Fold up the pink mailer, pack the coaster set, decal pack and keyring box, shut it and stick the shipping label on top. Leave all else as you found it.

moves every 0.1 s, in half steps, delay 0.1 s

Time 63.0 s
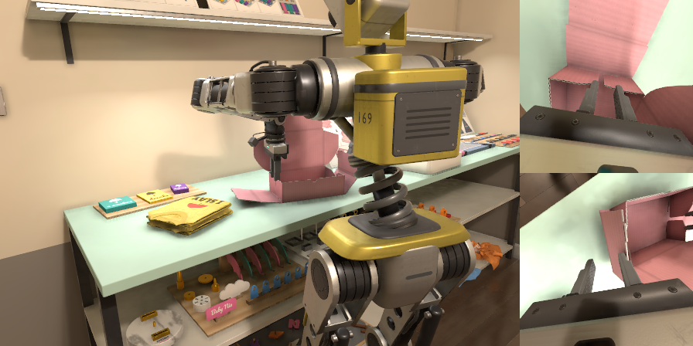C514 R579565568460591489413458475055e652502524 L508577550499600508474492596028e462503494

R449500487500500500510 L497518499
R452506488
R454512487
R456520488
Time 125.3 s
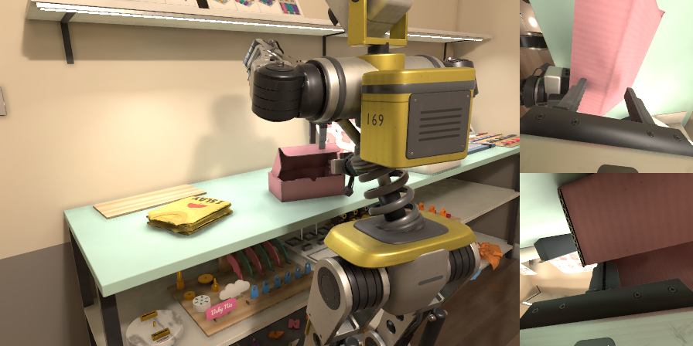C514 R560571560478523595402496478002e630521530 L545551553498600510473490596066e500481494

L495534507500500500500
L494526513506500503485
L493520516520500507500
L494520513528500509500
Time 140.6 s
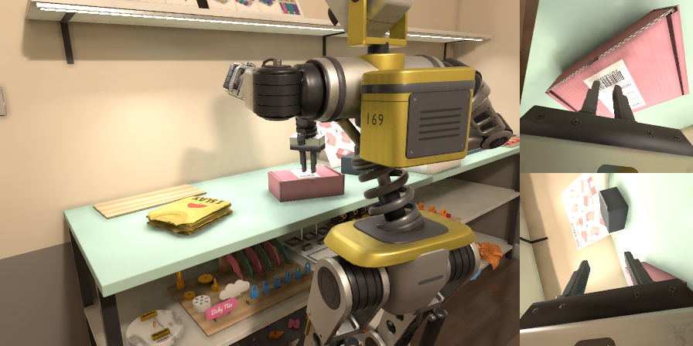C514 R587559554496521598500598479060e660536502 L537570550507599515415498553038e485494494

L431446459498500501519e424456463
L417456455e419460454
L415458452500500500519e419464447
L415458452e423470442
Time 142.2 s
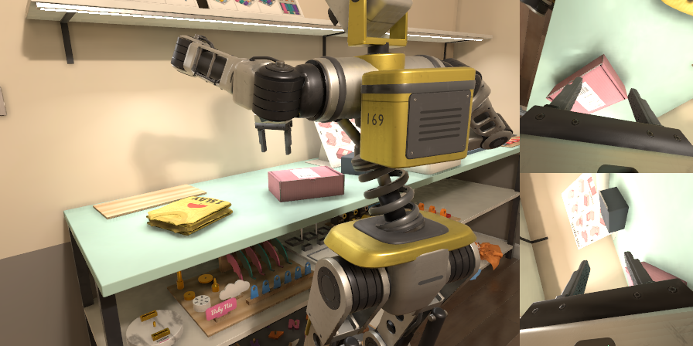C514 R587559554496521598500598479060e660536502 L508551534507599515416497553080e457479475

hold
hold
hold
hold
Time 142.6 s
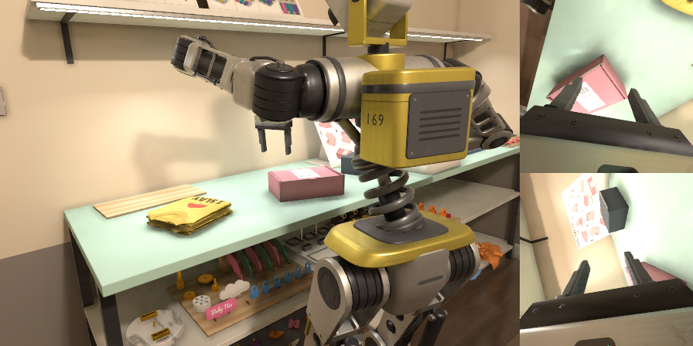C514 R587559554496521598500598479060e660536502 L508551534507599515416497553080e457479475

done
